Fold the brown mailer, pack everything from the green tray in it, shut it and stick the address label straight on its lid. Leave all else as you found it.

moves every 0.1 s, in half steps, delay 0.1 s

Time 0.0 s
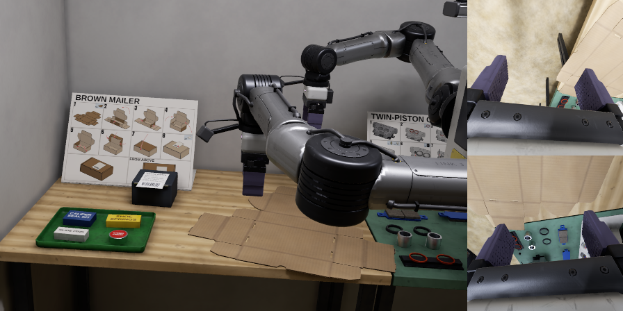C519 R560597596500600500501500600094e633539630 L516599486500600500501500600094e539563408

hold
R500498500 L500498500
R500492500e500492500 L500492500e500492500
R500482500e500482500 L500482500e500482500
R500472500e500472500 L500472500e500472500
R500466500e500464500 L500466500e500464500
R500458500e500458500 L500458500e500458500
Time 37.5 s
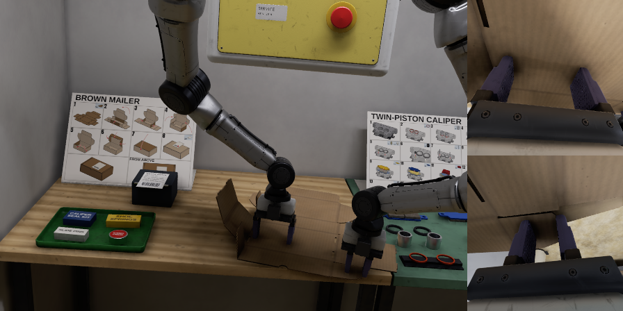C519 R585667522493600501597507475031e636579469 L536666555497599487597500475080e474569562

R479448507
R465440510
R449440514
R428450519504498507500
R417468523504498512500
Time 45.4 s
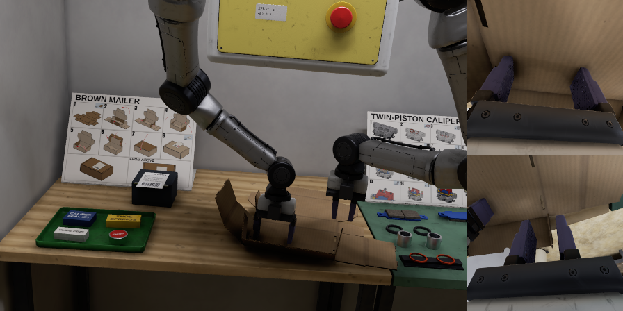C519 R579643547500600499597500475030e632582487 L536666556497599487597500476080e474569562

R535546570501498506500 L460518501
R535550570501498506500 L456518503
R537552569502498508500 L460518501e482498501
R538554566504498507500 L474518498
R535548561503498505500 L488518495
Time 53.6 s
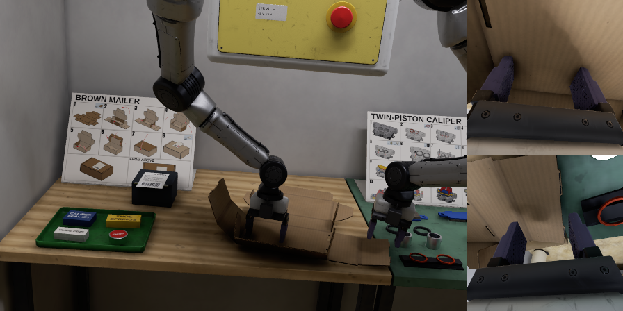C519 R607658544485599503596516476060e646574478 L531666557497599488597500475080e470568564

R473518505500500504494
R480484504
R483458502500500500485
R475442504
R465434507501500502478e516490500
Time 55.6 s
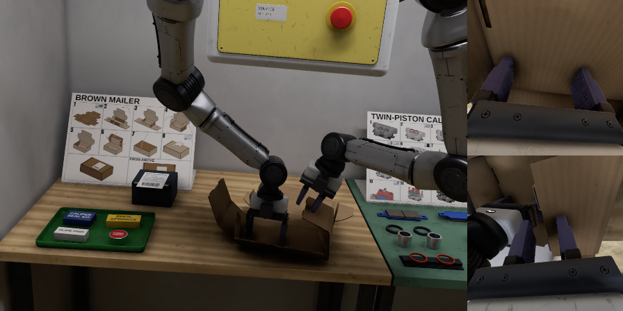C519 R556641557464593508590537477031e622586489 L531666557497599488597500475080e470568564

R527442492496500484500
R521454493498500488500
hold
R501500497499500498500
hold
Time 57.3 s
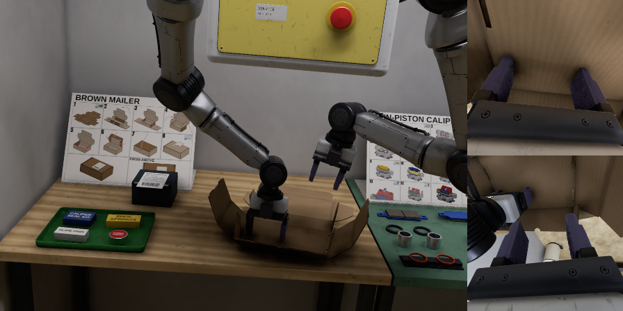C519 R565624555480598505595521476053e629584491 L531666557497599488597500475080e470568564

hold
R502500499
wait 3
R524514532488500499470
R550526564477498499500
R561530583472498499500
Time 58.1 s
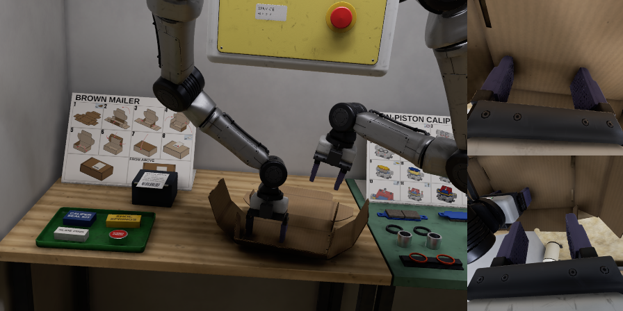C519 R567625557480598502595520476053e629583493 L531666557497599488597500475080e470568564

R557536576470498498500
R549548574471498497500
R541558571471498497500
R529568562474498498500
R520572553477498499500
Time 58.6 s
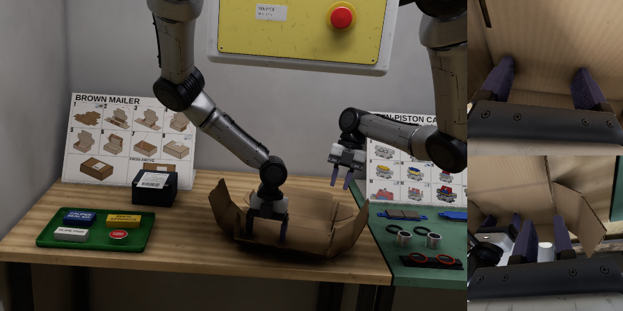C519 R581636578481595475596512473023e625579516 L531666557497599488597500475080e470568564

R508578523483498498500
R498580496492500498500
R494562481496500497500
hold
R501504497
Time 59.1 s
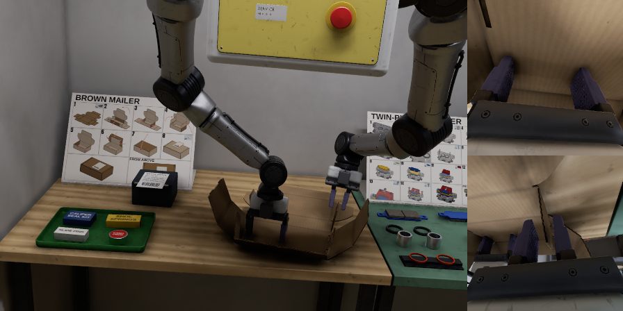C519 R583655583482591462596508473023e611577530 L531666557497599488597500475080e470568564

R504502498500500500476
R501502497
hold
hold
hold
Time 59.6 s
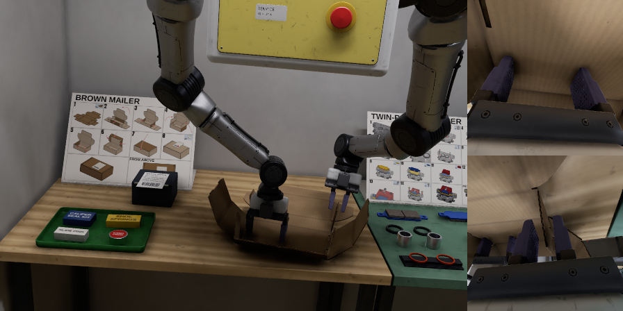C519 R583656583482591462596508473020e611577530 L531666557497599488597500475080e470568564

hold
hold
hold
hold
hold
R500494491514502492505
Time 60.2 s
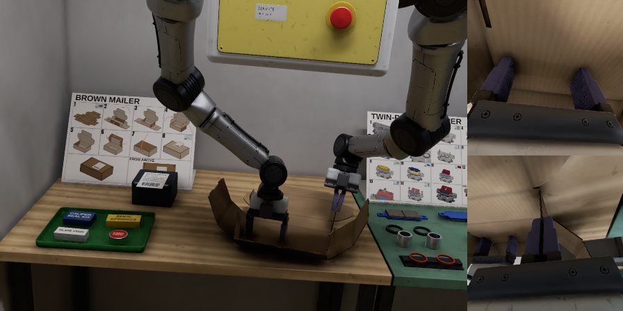C519 R582656583482591462596508475002e611577530 L531666557497599488597500475080e470568564

R496488484528502485500
R493484479535502481500e546516438
R492486477533500482500
R491486471534500486500
R490486465535500488500
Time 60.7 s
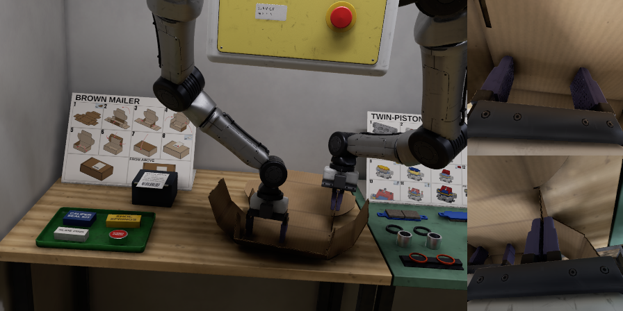C519 R581653580494599485597502476002e619581518 L531666557497599488597500474080e470568564

R487488455533498489500
R483492448530498493500
R479502436517496498500
R475512429503496501505
R475532429
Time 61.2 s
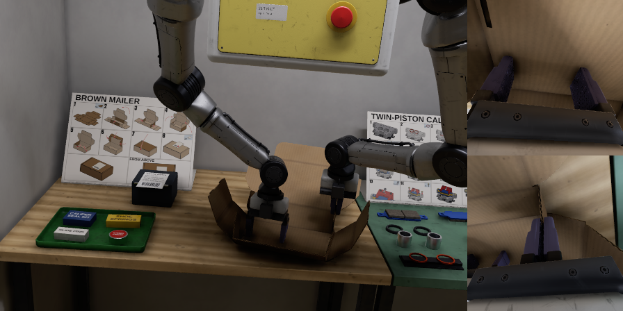C519 R579650570504599515597500474003e626583500 L531666556496599487596500473080e470568564

R475550429
R481556444
R486554466
R492542486
R494534494
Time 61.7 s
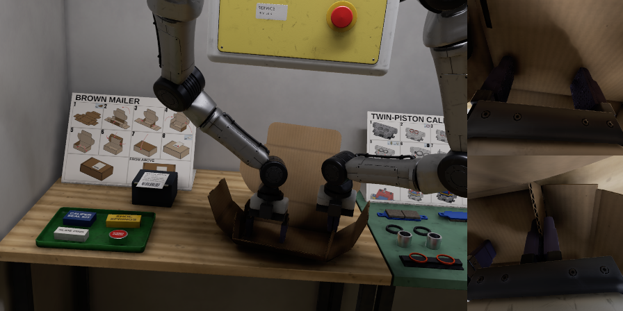C519 R576658557504599515597500474003e624585492 L531666556497599487596500474080e470568564

R495524498
R496516500
hold
hold
L491486496499532498488
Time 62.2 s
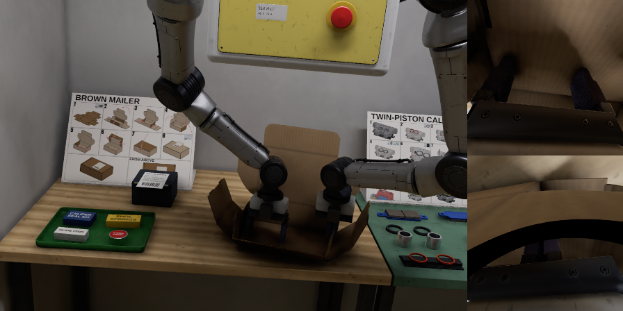C519 R575660556504599515597500475003e623586492 L531666556497599487597500474080e470568564

L486456492502568495500
L487432493502582492500e486448551
L483428493503584494500e490440553
L474438489503584494500e488442545
L462452480503584494500e472458529
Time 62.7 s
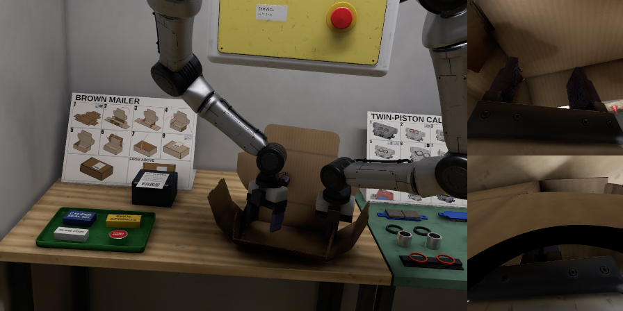C519 R575661557504599514597500475002e623586492 L529655555496600492568497427068e467559573

L448462476503584494500e450478509
L440470473503582494500e434490495
L437474473503582494500e428490489
L442478472503578494500e430494484
L463486482503550496500e454498486
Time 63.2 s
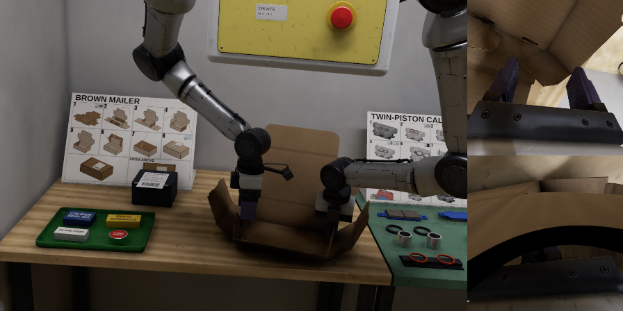C519 R575661557504599514597500475002e623586492 L515644548499600498497498400068e454552575

L485496494
hold
hold
L498524505500502500500
L500544513
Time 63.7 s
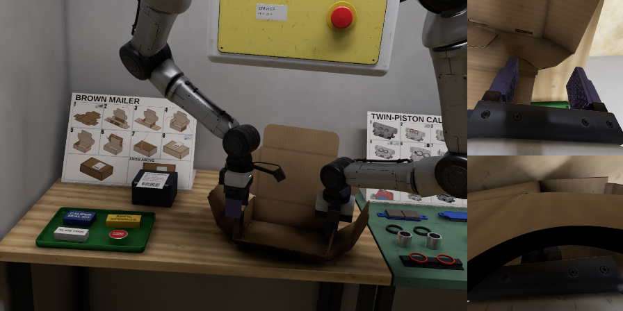C519 R575661557504599514597500476002e623586492 L511642546500600500475500403068e448552574

L504534525500502500500
L510510540
L516500559
L522502570
L524516569e532490517
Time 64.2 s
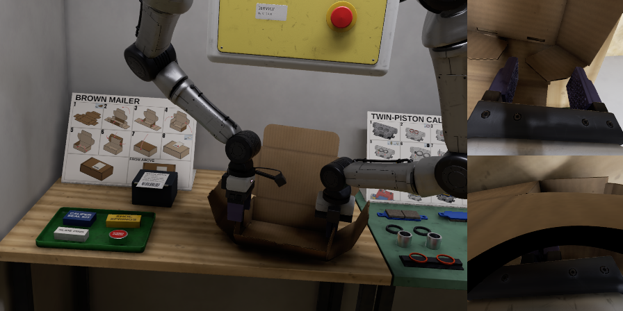C519 R575661557504599515597500475002e623586492 L512648552500600499474499404068e451552575

L521526555503500501494
L511528533
L502524512
L500524509
L499524507
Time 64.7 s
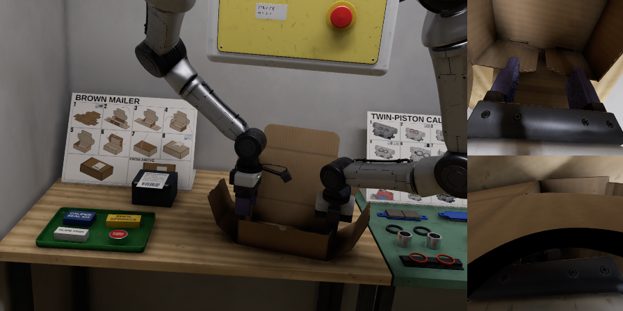C519 R575661557504599515597500475002e623585492 L517650565500600499474499404064e457550577

hold
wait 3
R501500502500500500500
hold
hold
hold
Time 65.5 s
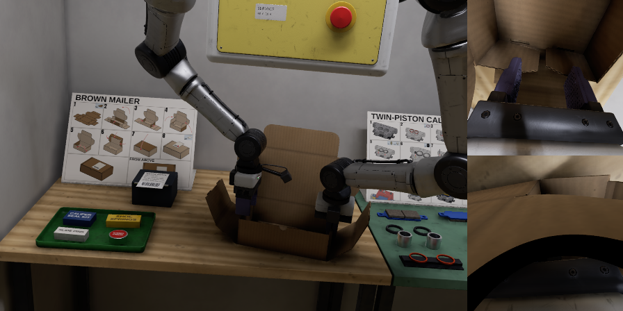C519 R575661557504599515597500475002e623586492 L517650566500600500474500404060e457550577

R503500501
hold
hold
hold
R501500502500500500510
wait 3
R503492501
R502460499496498502500
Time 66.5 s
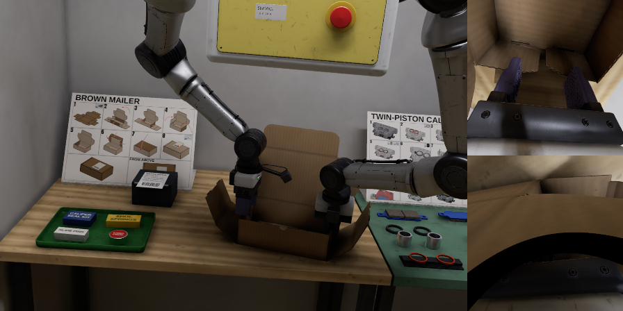C519 R575661557504599515597500475012e623586492 L517650566500600501474501404061e457550577

R502428499
R507412501
R515412494498500501540
R538422482496500502540
R559436470494500506540e569466476
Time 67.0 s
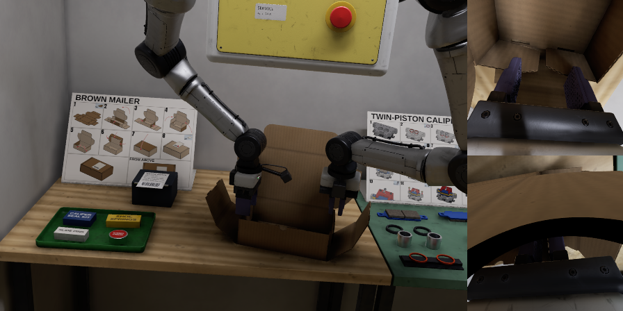C519 R577641555502599512597501476012e630583491 L517650566500600501474501404061e457550577

R571448464493502508540e579458469 L498518505
R577454465493502508540 L498512505
R579464462491502509540 L497508504
R580478463491502509538 L498506501
R579510469491502509500 L498506501
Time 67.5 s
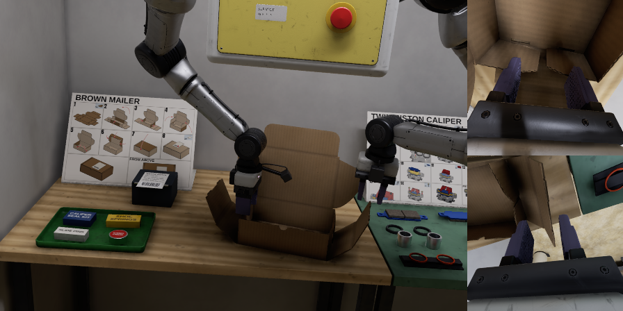C519 R596629546495600506596507474042e649572482 L517650566500600501473501404062e457550577

R569532476493500508500
R542528486
hold
hold
L498506501
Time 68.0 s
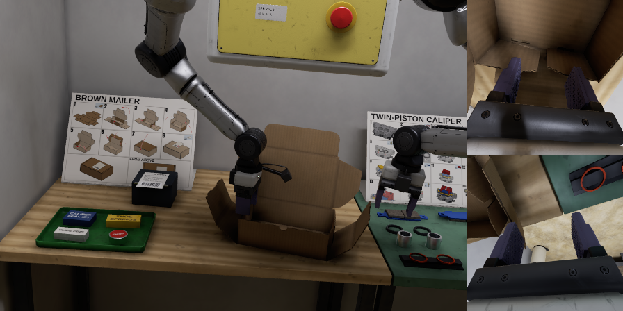C519 R608633541490599502596510474066e658564476 L517650566500600500474500404062e457550577

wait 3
R501500502
hold
hold
R500506500 L498508501
R507532501501500502500 L498516501
R510562501500500504500 L499522503
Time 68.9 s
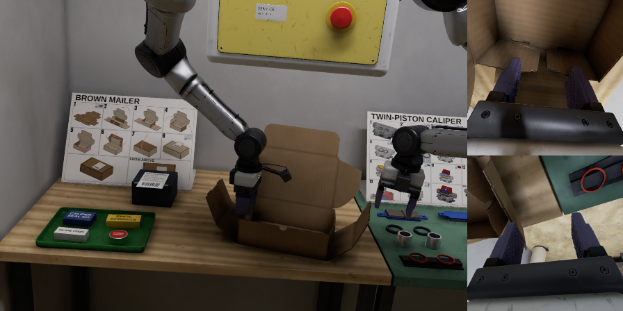C519 R608634542490599502596510474066e657564477 L517650566500600500474500404062e457550577

R503578501500500504500 L499524503
R490574503502500504500
R471538509503500505500
R455500513503500505500
R447480515503500505500
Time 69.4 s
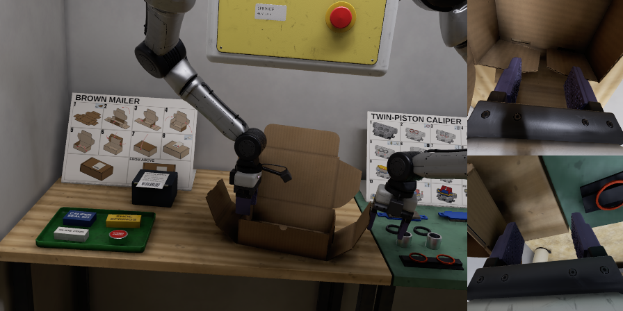C519 R604649543485599504595515474066e651570477 L517650566500600501474501404060e457550577

R441480516501500506500
R435484519502500508500
R429488520504500512500
R426500519502500512500
R426510519502500512500
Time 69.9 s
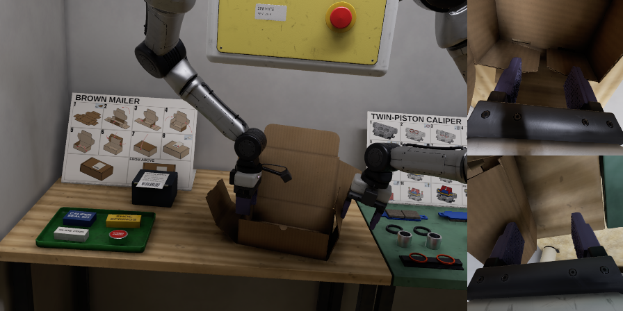C519 R586645548477597506594523474066e643576480 L517650566500600501474501404060e457550577

R428510519505500518500e463522516
R433508518505500522496 L498522501
R442512515504500516500 L500518500
R457522512502500504489 L498514501
R480532504497500486500 L498510501
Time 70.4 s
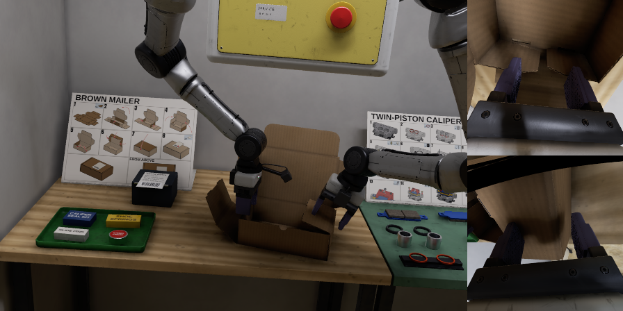C519 R569649552464593509589537475066e633582484 L517650566500600501474501404061e457550577

R496538502492500473482 L497506499
R501540497491498466500 L497508499
R500540496490498465460
R504540495488500465460
R506538494488498465500
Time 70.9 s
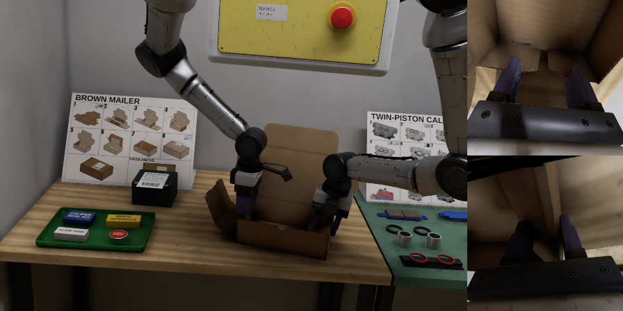C519 R570657553491600503596509473035e623586490 L518650567500600500474500404062e457550577

R511528494491498466500
R516522491491498471500
R519520490
R524520489496498488500
R526518488498498496500
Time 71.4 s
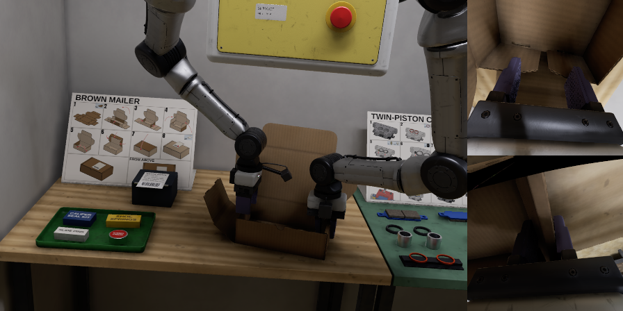C519 R571660553507600498596493473024e618587494 L517650567500600500474500404062e457550577

R526516488500500500500
R523514488500500500500
R523512488500498500500
hold
hold
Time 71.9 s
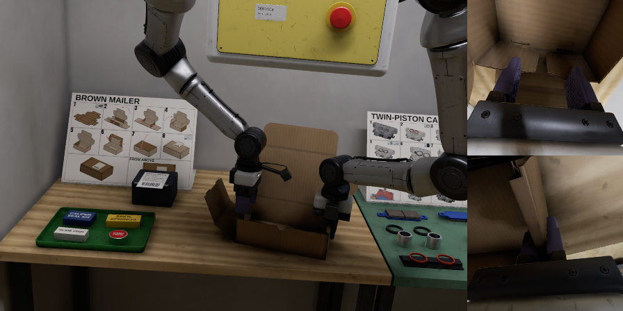C519 R572660552499600500596501473009e622586491 L517650567500600500474500404062e457550577

R515510490499498498497
hold
hold
hold
hold
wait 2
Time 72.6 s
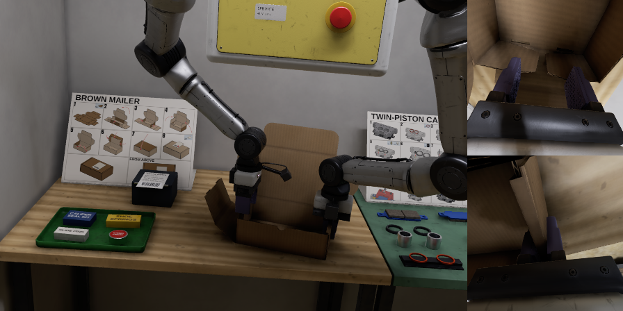C519 R573660552500600500596500473009e622586491 L517650567500600500474500404062e457550577

R511512492496498488500
R511516492492498477500
R510518493491498471500
R508522493491498471497
R505530493492498477497e473504526
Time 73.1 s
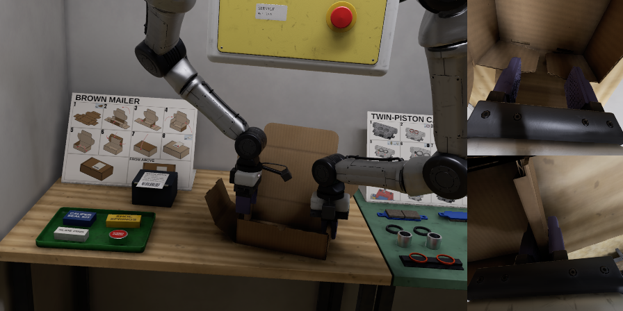C519 R573660552512599497596488473012e618587494 L517650567500600500474500404062e457550577

R503540494496498484497
R503548494
R502544492494498489506
R501538490
R503520496
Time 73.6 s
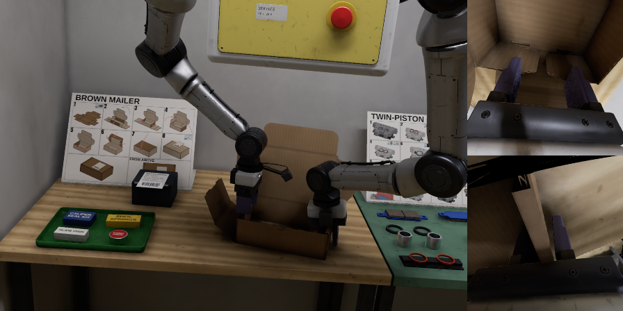C519 R574665552518598495595482474022e615588497 L518650567500600500474500404061e457550577

R500520496
hold
hold
L487464489499498498500
L477422483499490498506
L459414495497464499500e430454506
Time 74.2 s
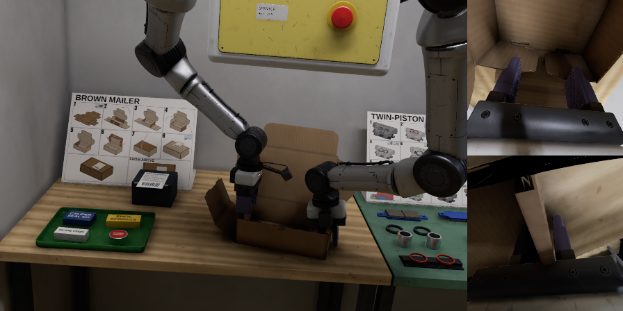C519 R574665552519598495595480474022e614588497 L517647566500600500474500403062e455549578

R500518496499500498500 L444432505495436498500e415464489
L432450514494420497500e406474474
L432460517494416497500
L433466518495414498500
L434472517495414498500
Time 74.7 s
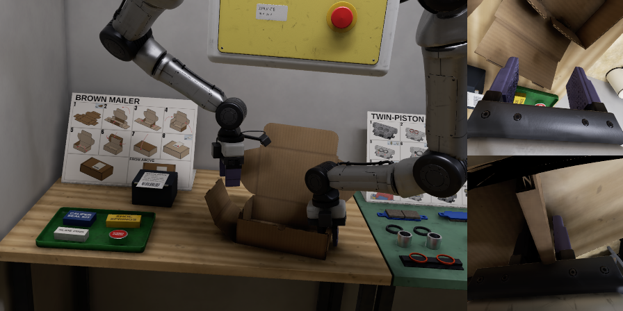C519 R574665552519598495595480474022e614588497 L503630567503600497529496404067e433540574

L438488520494416497500
L440506524494416497500e446494459
L444528526495418498500e459502463
L450538525496424497500e473510467
L467528515497452499500
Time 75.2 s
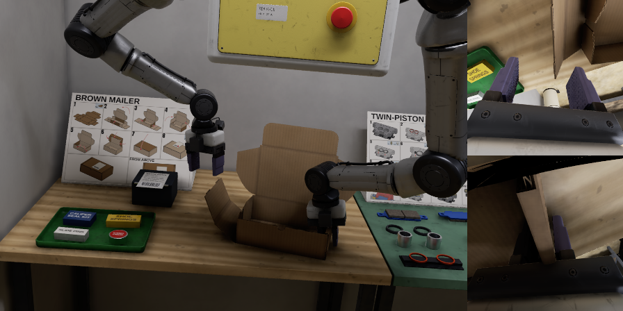C519 R574665552519598495595480474022e614588497 L488629574509600496588491453067e416538563

L487510505500482500500
hold
hold
L482532505499502498500
L471564509
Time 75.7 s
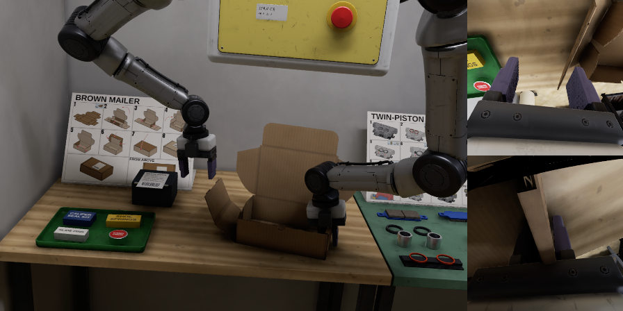C519 R574665552519598495595480475022e614588497 L484632576510599497596490474067e414539560

L481586503498500496500
L505582497499500494500
L531546490499500494500
L550502487499500494500
L559480484499500494500e520508512
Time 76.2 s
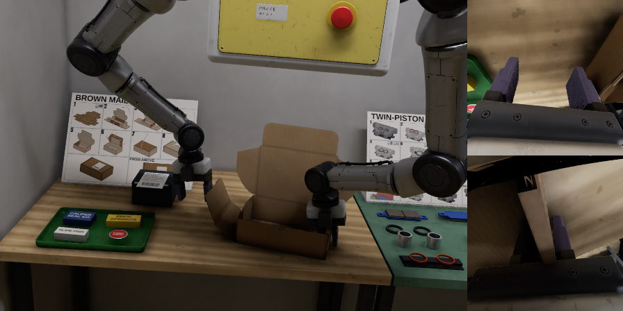C519 R574665552519598495595480475022e614588498 L483650576514599496595485474067e420548559

L560478481499500494500e521508514
L566482480498500492500e526514511
L571488480497500490500e532520508
L574500478496500488500e538526507
L573512479495500487500e542532502
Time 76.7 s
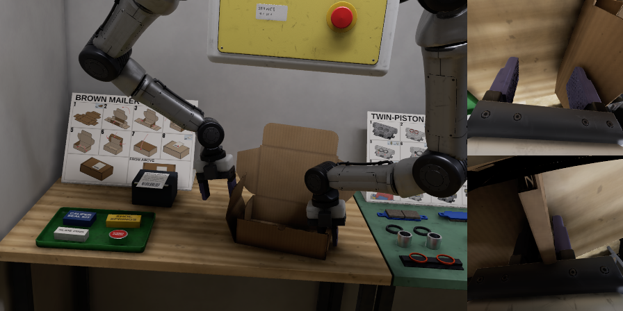C519 R574665552519598495595480475022e614588497 L501645571521598494594478474067e427552561

L573512479495500482500e538530500
L571510480495500478495e533526498
L560514481496500484500
L542524486500500496488
L521532493503500514500
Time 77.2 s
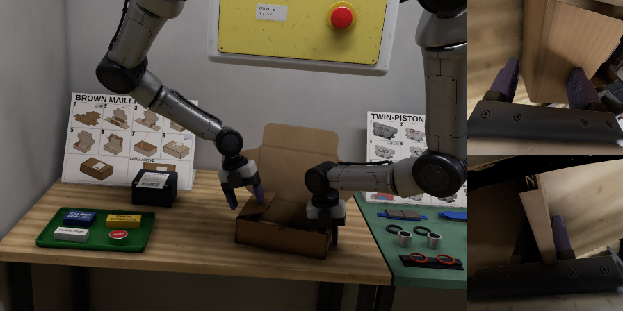C519 R573665552519598495595480474022e614588497 L520648566536593490590463475067e436559561

L503538496507500530480
L493538499510500535500
L496540497510500535460
L495540498510500535460
L496540497511498533466
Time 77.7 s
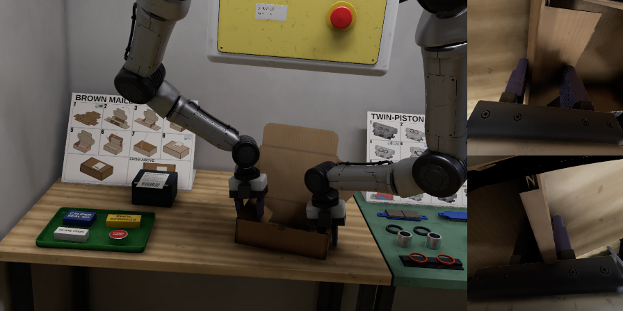C519 R573665552519598495595480474023e614588497 L521656566511599496596488473040e448565562

L495532498509498529500e551516502
L492522498507498526500e540508503
L487520498
L486520499502498508500
L484518500501498502500
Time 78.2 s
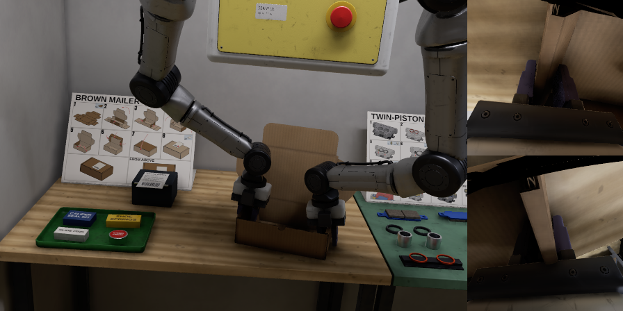C519 R573665552519598495595480474023e614588497 L518660567492600502596509473026e455566563

L484516500499498498500
L484514500499498498500
L484512500499498498500
hold
hold
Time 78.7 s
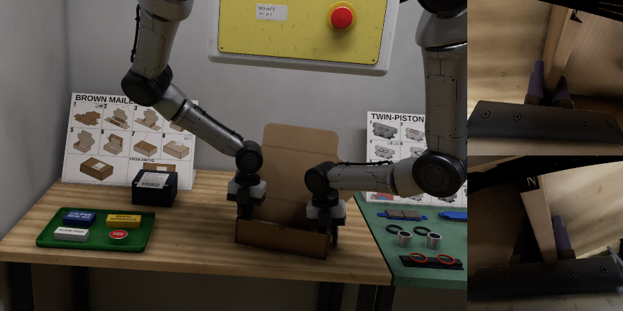C519 R574665552519598495595480474023e614588497 L517660567501600500596499473009e450565562

hold
L487514498502500512500
R502518495 L487516498505500522500
L487518498507498530500
L489522497508498532500
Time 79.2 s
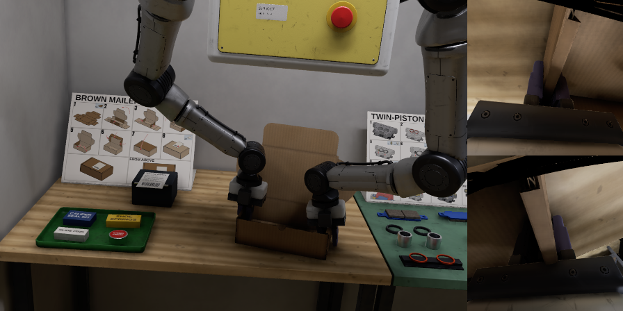C519 R574665552519598495594480474023e614588497 L517660567495600502596506473010e453566562

L490530499506498524497
L492540498503498514497
L492548498
R501500497500500500500 L501500497500500500500
hold
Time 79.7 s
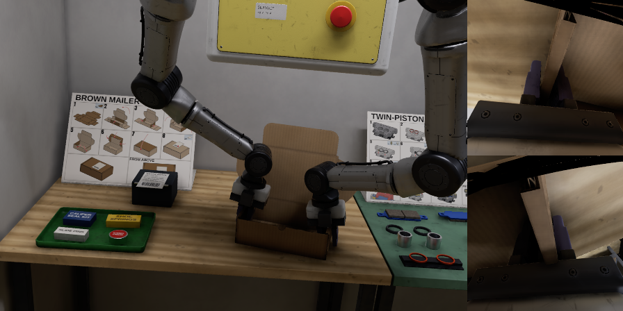C519 R573665552519598495595480474023e614588497 L516661568486599504595515474016e457567562

hold
hold
hold
L500502500500500504515
hold
